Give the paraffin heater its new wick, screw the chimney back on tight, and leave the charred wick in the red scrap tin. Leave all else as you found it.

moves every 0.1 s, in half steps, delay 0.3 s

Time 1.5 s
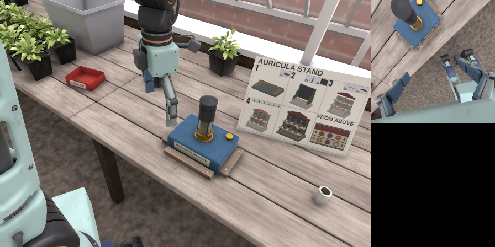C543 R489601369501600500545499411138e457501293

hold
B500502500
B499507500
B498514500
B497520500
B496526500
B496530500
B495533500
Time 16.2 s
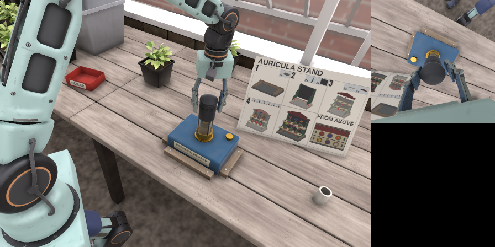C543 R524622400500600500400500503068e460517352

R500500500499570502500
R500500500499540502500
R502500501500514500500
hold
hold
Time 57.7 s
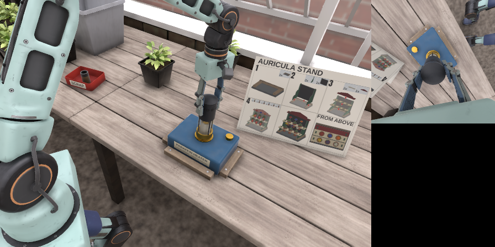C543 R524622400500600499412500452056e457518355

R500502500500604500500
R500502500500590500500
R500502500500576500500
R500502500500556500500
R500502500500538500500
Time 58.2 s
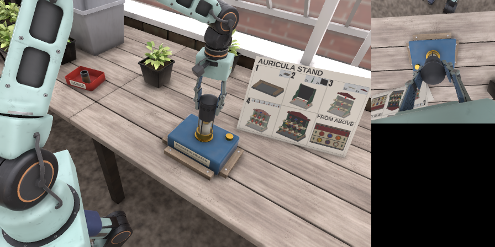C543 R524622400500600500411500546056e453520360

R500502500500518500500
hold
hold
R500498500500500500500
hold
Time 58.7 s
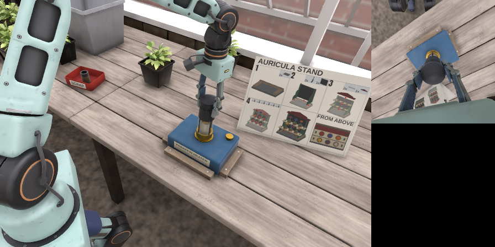C543 R524622400500600500435500576056e450521363

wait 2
R500500500500500500512
R500502500
hold
R500502500
R500502500500498500500
R500502500500482500500
R500500500500460500500
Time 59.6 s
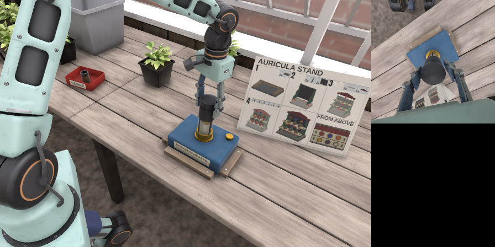C543 R524623400500600500435500576068e450522363

R500498500500434500500
R500498500500410500500
R500500500500400500500
R500500500501398498500
R500500500503398500500
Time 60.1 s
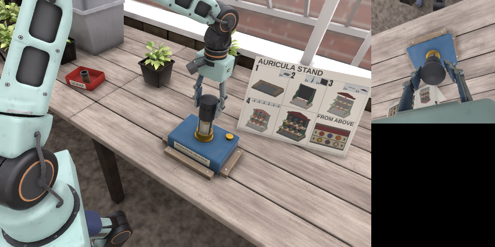C543 R524623400500600500416500554068e452521361

R500500500500398500500
R500500500500396500500
R500500500500398500500
R501500498500398500500
R500500500500400500500
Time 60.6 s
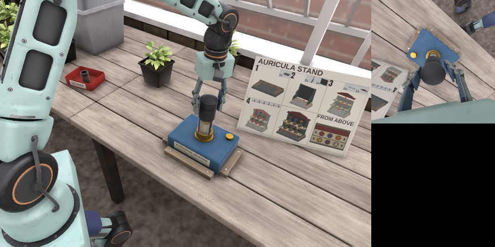C543 R524623400500600500408500461068e457518355

R500500500500400500500
R500500500500398500500
R500500500501398498500
R500500500503398500500
R500500500500396500500
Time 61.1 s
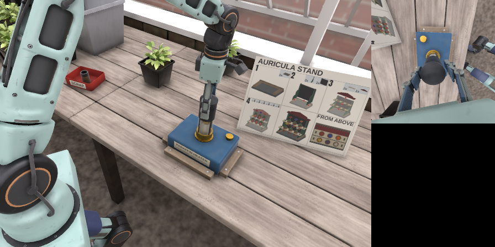C543 R524623400500600500480500402068e461517351

R500500500500400500500
R500500500500400500500
R501500498500396500500
R500500500500398500500
R499500502500398500500e509500489
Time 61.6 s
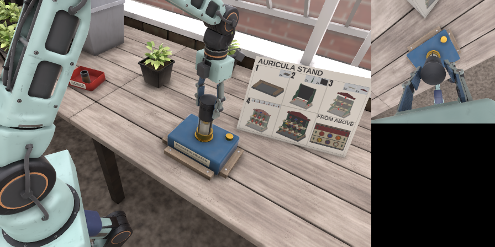C543 R524623400500600500570500428068e465516346

R500500500501398498500
R500500500501398498500
R501500498500398500500
R500500500500398500500
R500500500500398500500
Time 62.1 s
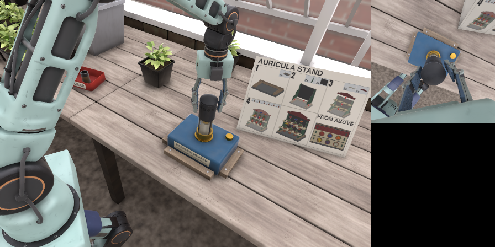C543 R524623400500600500598500518068e469516342

R500500500500398500500
R500500500501398498500
R500500500501396498500
R500500500500400500500
R500500500500400500500
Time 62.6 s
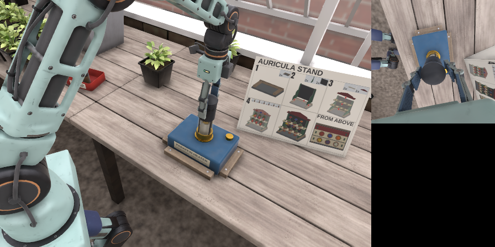C543 R524623400500600500541500591068e474517338

R500500500500412500500
R500500500500434500500
R500500500502460501500
hold
R500500500500498500500
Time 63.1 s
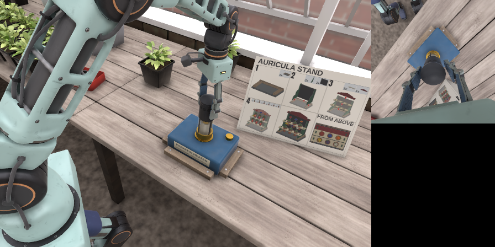C543 R524623400500600500451500587068e479518333

hold
R500500500500500500472
hold
hold
R500500500500502500500
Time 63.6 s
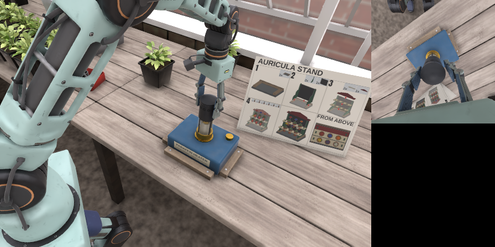C543 R524623400500600500436500577068e480519332

R500500500500504500500
R500500500500516500500
R500502500500532500500
R500502500500550500500
R500502500500568500500
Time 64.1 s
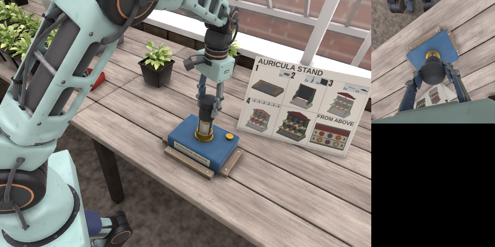C543 R524623400500600500437500578056e480519332

R500502500500586500500
R500502500499598502500
R500502500499602502500
R500502500499604502500
R500502500499604502500
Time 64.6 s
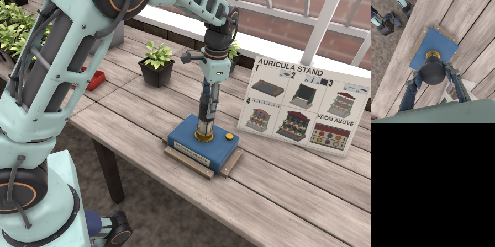C543 R524623400500600500487500599056e477518335

R500502500499606502500
R500502500499604502500
R500502500500602503500e482500521
R500502500500606503500
R498502499500604503500
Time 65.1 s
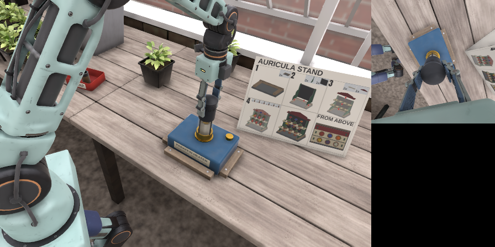C543 R524623400501600500576499565056e472516339

R498502499500604503500
R498502499500604503500
R498502499502604504500
R498502499502604504500
R498502499502606504500
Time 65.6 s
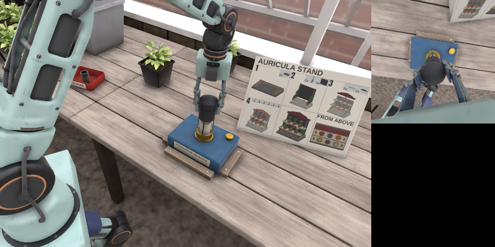C543 R524623400501600500596499473056e466516344

R498502499502606504500
R498502499503604503500
R499502502503606503500
R499502502503606503500
R500502500503604500500
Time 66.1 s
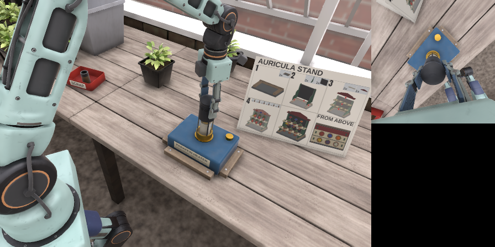C543 R524623400501600499530499405056e463517349

R500502500503606500500
R500502500503604500500
R500502500503606500500
R500502500501604498500
R500502500501602498500e478506523
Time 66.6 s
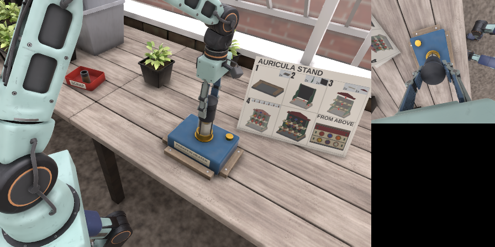C543 R524623400500600499436499423056e459518354

R500502500500604500500
R500502500500596500500
R500502500500586500500
R500502500500568500500
R500502500500554500500
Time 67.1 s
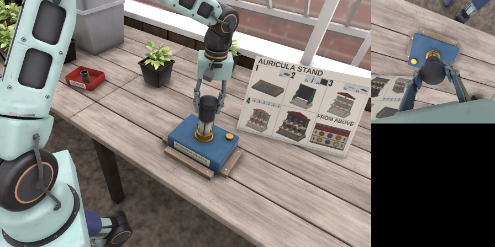C543 R524623400500600500401500512056e454520359

R500502500500542500500
R500502500500532500500
R500502500500524500500
R500502500500518500500
hold
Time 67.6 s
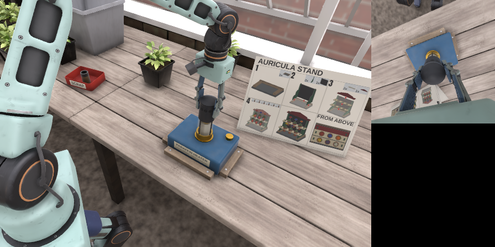C543 R524623400500600500425500566056e451521363

hold
R500502500500504500521
R500500500500500500500
hold
hold
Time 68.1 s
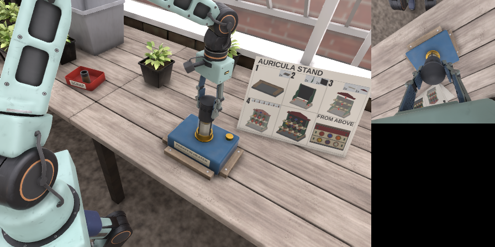C543 R524624400500600500433500574056e451522363

hold
hold
hold
R500472500
R500442500500500500533
R500424500
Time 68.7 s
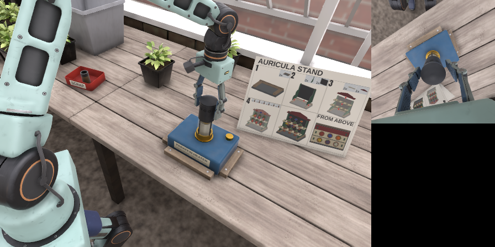C543 R524624400500600500433500574078e451522363

R500422500
R500428500
R500444500
R500462500
R500476500
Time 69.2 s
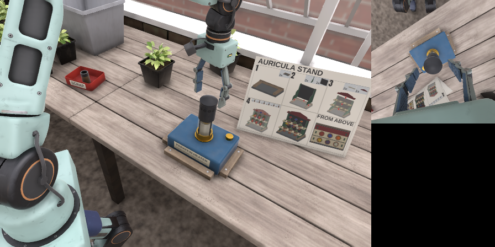C543 R524609400500600500433500574097e449518359

R500488500
hold
hold
hold
hold
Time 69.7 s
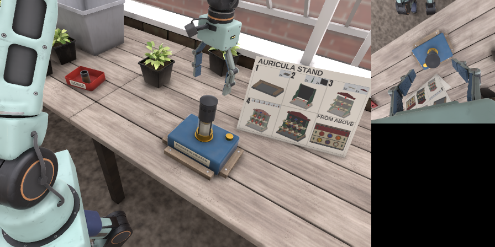C543 R524599400500600500433500574111e448516357

hold
hold
hold
hold
hold
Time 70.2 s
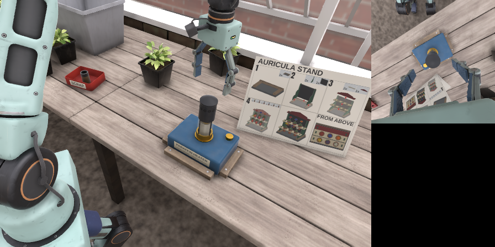C543 R524599400500600500433500574111e448516357

hold
hold
hold
hold
hold
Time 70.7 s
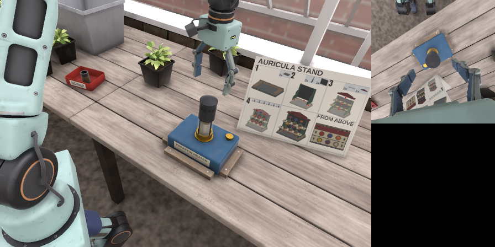C543 R524599400500600500433500574111e448516357

done
